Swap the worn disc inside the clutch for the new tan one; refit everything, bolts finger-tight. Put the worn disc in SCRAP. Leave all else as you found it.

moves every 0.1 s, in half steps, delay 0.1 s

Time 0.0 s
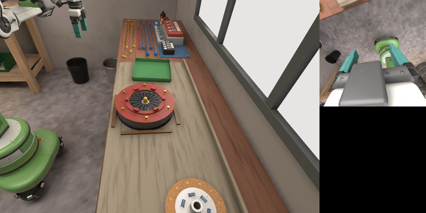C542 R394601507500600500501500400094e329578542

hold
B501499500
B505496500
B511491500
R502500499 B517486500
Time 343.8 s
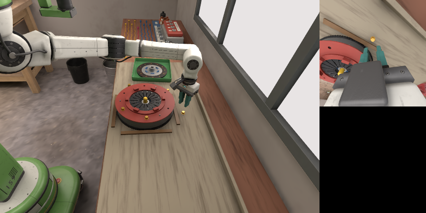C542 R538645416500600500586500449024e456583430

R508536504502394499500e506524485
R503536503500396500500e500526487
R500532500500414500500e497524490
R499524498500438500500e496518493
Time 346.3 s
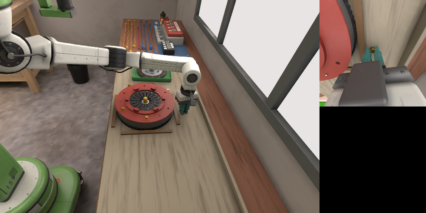C542 R539659416500600500595500532013e457591425

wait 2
R500488500
R500476500
R500458500
R500444500498498501500
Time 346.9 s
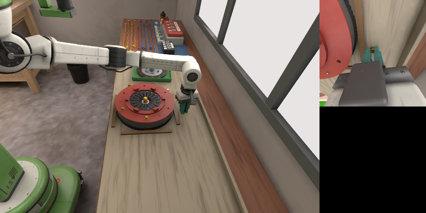C542 R539656416500600500595500532013e457590426

R500436500498490501500
R499436498500480500500e499472514
R494438500500468500500e496472517
R485442497500458500500
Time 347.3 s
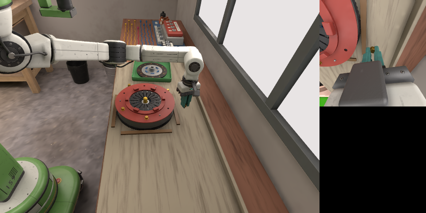C542 R539643416500600500591500542013e457584429

R457462489500452500500
R431482483500452500500
R418496480498452501500
R425500482498454501500e443530525
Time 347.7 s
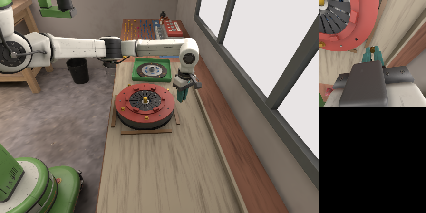C542 R526636413501600500569500573013e447588435

R444510487498462501500
R467518491500472503500
R486522496500484503500
R496520498500494500500
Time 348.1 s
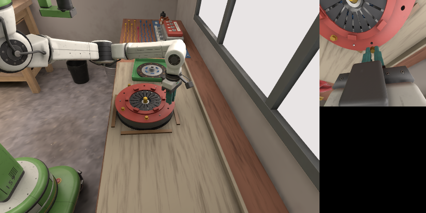C542 R518639411500600500552500586013e441593436

hold
hold
R500500500
hold
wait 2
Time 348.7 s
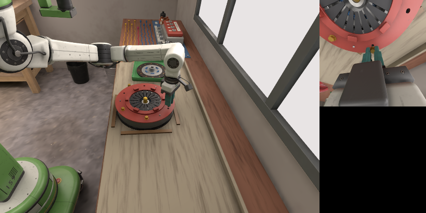C542 R518641412500600500551500586013e440594436

R500500500
R502504499
R502508499
R500510497
R500510500
R500510500
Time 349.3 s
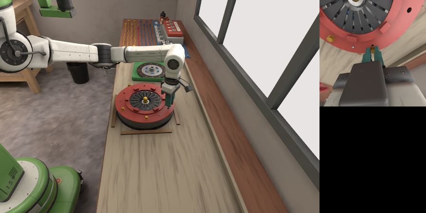C542 R519642411500600500552500586013e440595436

R500510500
R499510498
R500510500
R500508500
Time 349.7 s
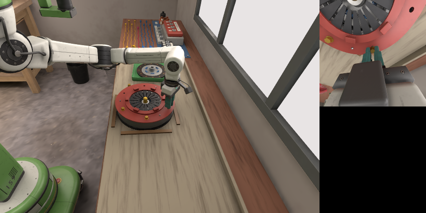C542 R519645411500600500552500586013e440596435

R500506500
hold
hold
R500502500500546500500e501486507
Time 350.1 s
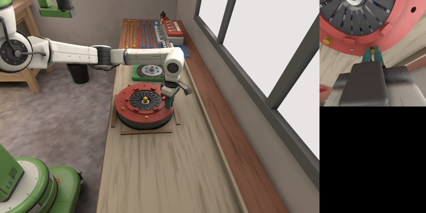C542 R518646411500600500552500586013e440596435

R500502500500590500500
R500502500502610499500e502472514
R500502500502612499500
R500500500500614500500
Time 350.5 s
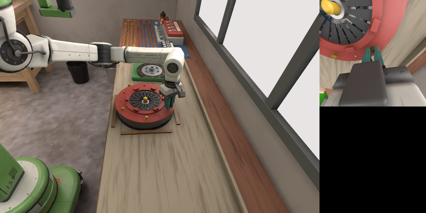C542 R518646411500600500591500541013e440591438

R500500500500614500500e501476510
R500500500500614500500
R500500500500614500500e501474510
R500500500500614500500
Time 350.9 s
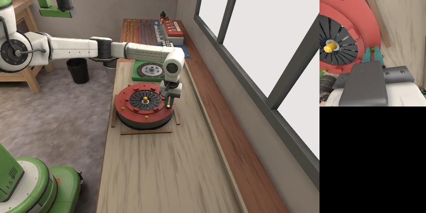C542 R518646411500600500588500452013e440587439

R500500500500614500500
R500500500499612498500e501480507
R500500500499612498500
R501500502500614500500
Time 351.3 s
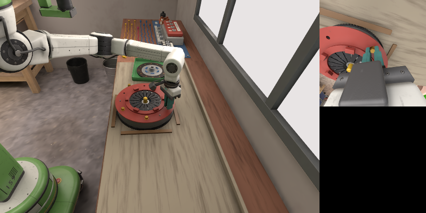C542 R518646411500600500536500407013e441582441

R501500502500614500500e504480505
R501500502499612498500
R501500502499612498500
R501500502502612499500e501484504
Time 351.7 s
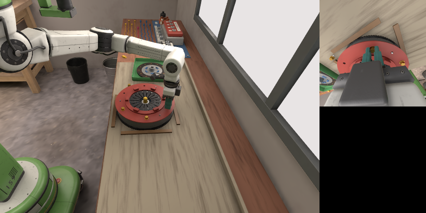C542 R518646412500600499457499410013e441579442

R501500502502614499500
R503500500500614500500e503482503
R503500500500612500500
R502500499500612500500e504484502
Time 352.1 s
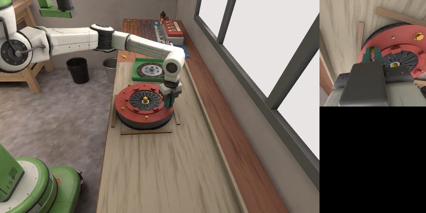C542 R518646412500600500405500470013e442576442

R502500499499612498500
R502500499499614498500
R502500499500614500500e501488502
R502500499500612500500
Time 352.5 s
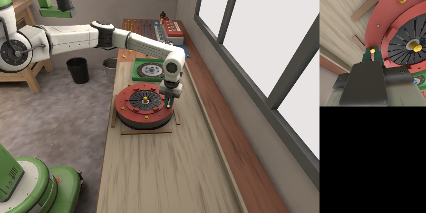C542 R518646412500600500418500557013e443573442

R502500499500612500500e501486502
R502500499500614500500
R502500499500606500510
R502500499499568498500
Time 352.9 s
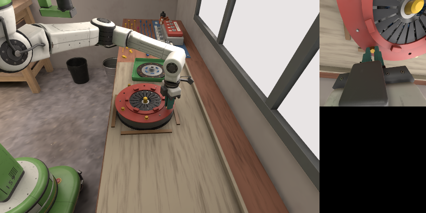C542 R518646412500600500483500599013e444572442

hold
R500500500500504500500
hold
hold
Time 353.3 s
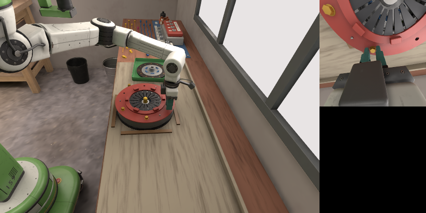C542 R519646411500600500495500600023e444572442

R500498500500492500500e503492500
R499498498500456500500e498496501
R497498500500414500500
R497500500500392500500
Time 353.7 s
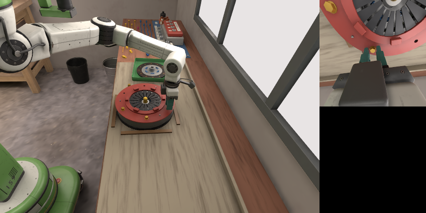C542 R518646411500600500465500594023e443572442

R500500500500388500500e497508500
R500500500500388500500
R500500500500388500500
R499500498500388500500e497510500
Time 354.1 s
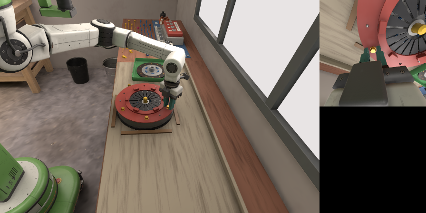C542 R518646412500600500413500549023e443574442

R500498500500388500500
R498498501500388500500
R498500501500388500500e499510498
R500500500500390500500
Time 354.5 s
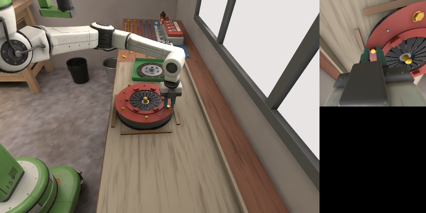C542 R518646411500600499404500470023e442577442

R500498500501390502500
R499500498500388500500e497514497
R500498500500388500500
R498500501500388500500
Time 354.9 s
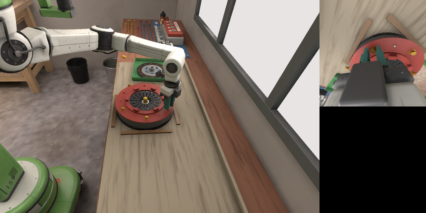C542 R518646412500600500464500407023e441579441

R500500500500388500500e497516497
R499500498500388500500
R499498498500388500500e499514496
R500498500500388500500
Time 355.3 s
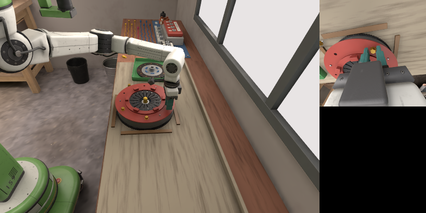C542 R518646411500600500542500409023e441583441

R500498500500388500500
R500500500500388500500e498520494
R500500500500388500500
R500500500500388500500e498518494
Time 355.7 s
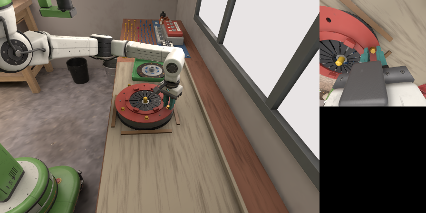C542 R518646412500600500595500468023e440587439

R499500498500388500500
R499498498500388500500
R500500500500396500500e498520491
R500500500500434500500
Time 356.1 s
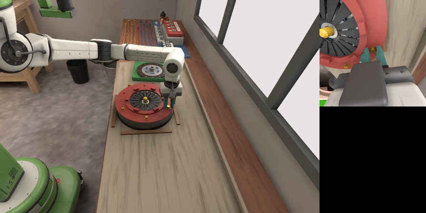C542 R518646411500600500590500545023e440592437

R500500500500474500500
hold
hold
R500498500500502500485
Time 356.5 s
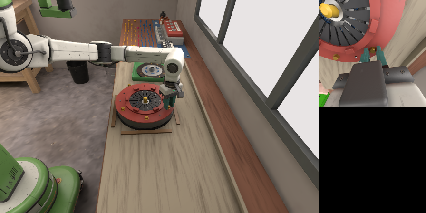C542 R518646411500600500584500555023e440592437

hold
hold
hold
hold
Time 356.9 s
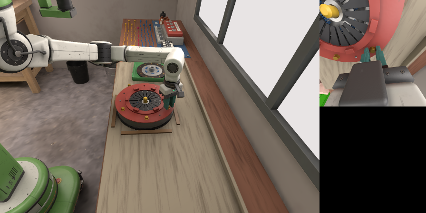C542 R518646411500600500584501554014e440592437

hold
R500500500502506499500
R500500500502544499500
R500500500500586500500e502478509
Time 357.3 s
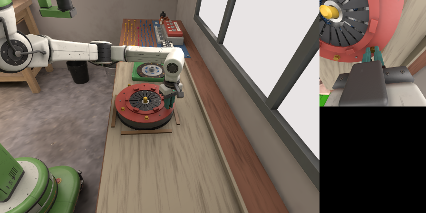C542 R518646411500600500594500535013e440592437

R500500500500608500500
R500500500500612500500
R500500500500612500500e502478509
R500500500500612500500
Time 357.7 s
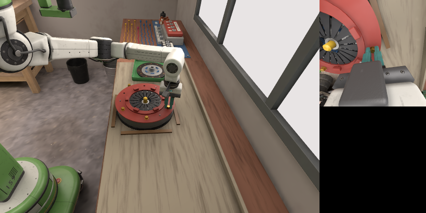C542 R518646411500600500594500467013e440587439

R500500500500612500500
R500500500500612500500e505476506
R500500500500612500500
R500500500500612500500
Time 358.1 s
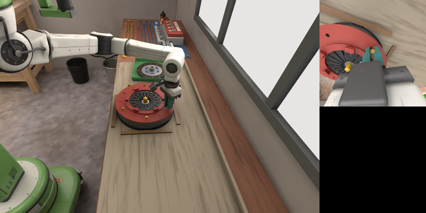C542 R518646411500600500532500405013e441583441

R500500500500614500500e504482505
R500500500500614500500
R500500500500612500500
R502500499500612500500e503482503
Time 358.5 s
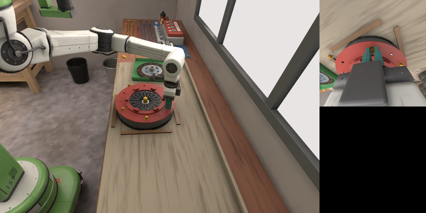C542 R518646412500600500462500407013e441580441

R502500499500612500500
R502500499500612500500
R500500500500612500500e504486502
R500500500500614500500
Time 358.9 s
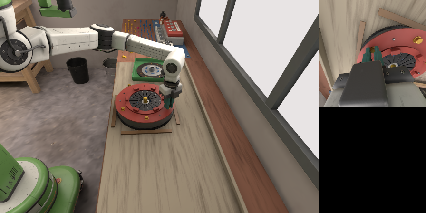C542 R518646412500600500404500473013e442576442

R500500500500614500500
R502500499500612500500e504484502
R502500499500612500500
R500500500500612500500
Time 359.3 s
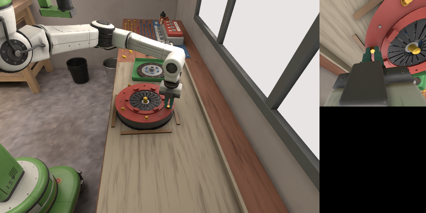C542 R518646412500600500414500551013e443573442

R500500500500612500500e501490502
R500500500500612500500
R500500500500614500500
R500500500500606500510e503490500
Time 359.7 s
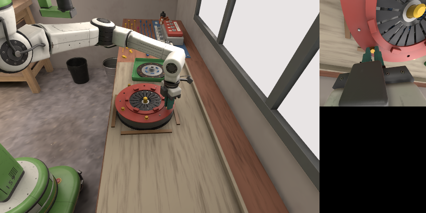C542 R518646412500600500468500595013e443572442

R500500500500568500500
R500500500500526500500
hold
R499498498500492500500
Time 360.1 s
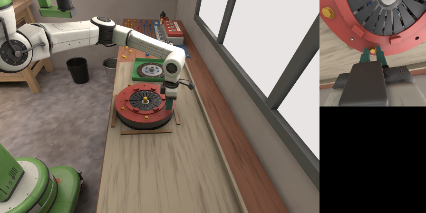C542 R518646412500600500498500600023e444571442

R499498498500456500500
R500500500500414500500e497506500
R500500500500392500500
R500498500500388500500
